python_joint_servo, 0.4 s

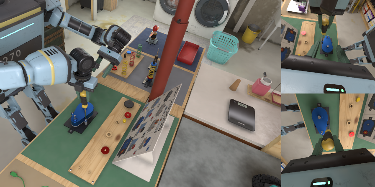R joints 119 16 -105 89 -74 81 -29, 473 -45 219, 0 -1 -100, 99 14 0, 32. L joints 69 31 -36 96 -78 89 -45, 467 89 269, -13 -78 -61, -99 16 0, 55. Torso joints 499. Base. Camera 841 -521 884, -17 68 -71, 91 39 16
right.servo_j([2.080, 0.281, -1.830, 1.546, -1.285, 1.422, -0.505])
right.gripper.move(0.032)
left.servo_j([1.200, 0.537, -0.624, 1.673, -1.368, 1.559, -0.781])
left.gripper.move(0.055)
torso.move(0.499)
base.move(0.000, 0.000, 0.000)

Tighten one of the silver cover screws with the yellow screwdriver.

right.servo_j([2.146, 0.269, -1.911, 1.563, -1.228, 1.349, 0.359])
right.gripper.move(0.000)
left.servo_j([1.209, 0.537, -0.622, 1.676, -1.366, 1.561, -0.776])
torso.move(0.497)
base.move(0.000, 0.000, -0.001)
